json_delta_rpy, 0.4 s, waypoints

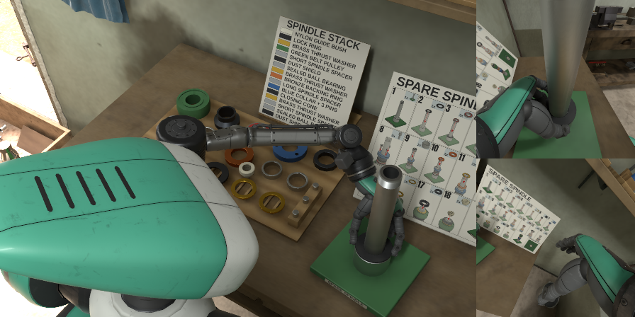R 466 -406 405, 2 0 -100, 100 3 2, 96, tips 15 -12 123, 21 106 124, 4 106 125, -13 107 122, -28 104 102. L 489 -130 78, -57 -17 -81, -28 96 -1, 45, tips 16 -6 125, 15 -88 126, 6 -45 63, -10 -43 56, -22 -42 51. Base. Camera -149 -341 1050, 51 44 -74, 61 -79 -5

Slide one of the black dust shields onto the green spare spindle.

{"right": {"position": {"x": -0.1, "y": -0.1, "z": -0.2}}, "left": {"position": {"x": -0.1, "y": 0.2, "z": -0.2}, "rotation": {"roll": 0.1, "pitch": 0.0, "yaw": 0.0}, "grip": 0.49, "thumb": {"thumb_x": 0.3, "thumb_y": 2.1, "thumb_z": 0.0}, "index": {"index_x": 0.1, "index_y": -2.2, "index_z": -0.1}, "middle": {"middle_x": 0.0, "middle_y": 0.0, "middle_z": -0.1}, "ring": {"ring_x": -0.1, "ring_y": -0.3, "ring_z": -0.2}, "little": {"little_x": 0.6, "little_y": 0.8, "little_z": 0.7}}, "base": {"forward": 0.0, "left": -0.1, "turn_left": 0.0}}
